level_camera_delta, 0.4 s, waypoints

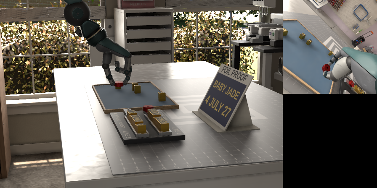R -75 268 1393, 0 100 0, 98 0 19, 11, tips 15 30 124, 16 67 125, 6 45 63. Base. Camera 348, 0 22 98, 100 2 0

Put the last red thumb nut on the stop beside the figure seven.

R500500499500500500489t501510498i501490498m500500500 B398500501
